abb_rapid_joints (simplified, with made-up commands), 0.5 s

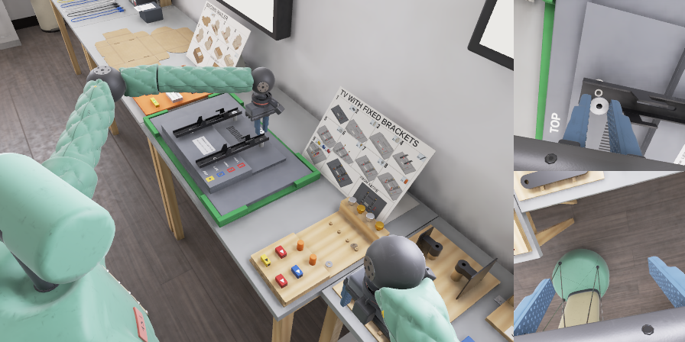R joints 103 68 -80 134 -71 102 -112, 519 -293 289, 0 0 -100, 0 -100 0, 110. L joints 97 64 -100 93 93 -87 -62, 804 508 111, 0 0 -100, -100 0 0, 21. Torso joints 581. Camera 161 -462 1019, 39 61 -69, 84 -54 0
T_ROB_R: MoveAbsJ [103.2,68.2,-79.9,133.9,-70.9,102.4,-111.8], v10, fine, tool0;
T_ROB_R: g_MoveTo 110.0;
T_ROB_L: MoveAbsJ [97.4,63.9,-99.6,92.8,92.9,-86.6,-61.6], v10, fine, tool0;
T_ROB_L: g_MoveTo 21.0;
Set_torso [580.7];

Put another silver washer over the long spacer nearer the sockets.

T_ROB_R: MoveAbsJ [103.6,68.0,-79.4,133.5,-70.3,102.9,-111.7], v10, fine, tool0;
T_ROB_L: MoveAbsJ [96.9,63.8,-99.8,92.6,92.7,-85.9,-61.8], v30, fine, tool0;
T_ROB_L: g_MoveTo 16.1;
Set_torso [573.5];
